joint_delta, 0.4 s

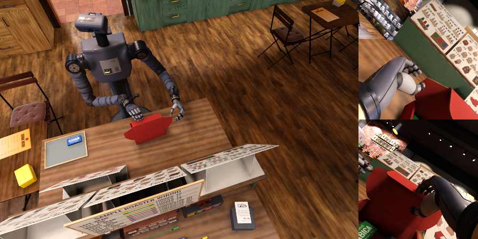R joints 7 4 -56 112 -65 -42 62, 483 104 189, 81 27 -51, 48 18 86, 47, tips 15 14 124, 21 74 125, 4 79 125, -12 78 121, -27 81 110. L joints -15 25 16 115 55 -25 59, 528 327 174, 69 -70 -17, -71 -70 1, 26, tips 15 -26 124, 21 -67 126, 4 -68 125, -12 -68 122, -27 -70 109. Torso joints 728. Base. Camera 1353 107 1382, -54 17 -82, 31 95 -1

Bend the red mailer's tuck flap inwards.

R451532496659606402418499t500500500i500505500m501494499r500501500l500499500 L500501499498502502499500t500499501i500500500m500500500l500500500 T501 B500500500
